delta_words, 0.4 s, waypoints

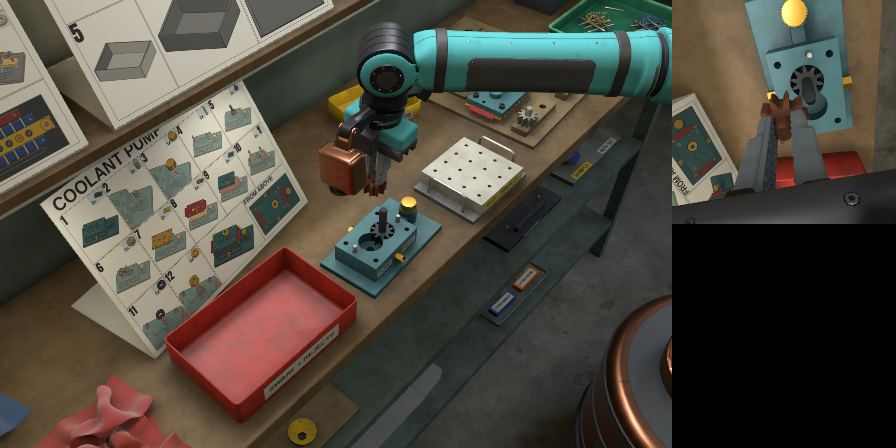R 59 796 883, -4 100 4, 78 6 -62, 13. Camera 961, -1 72 69, 100 1 0

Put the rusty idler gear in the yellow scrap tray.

R right 30 down 8 away 161 tipaway 13 tipleft 15 close 13
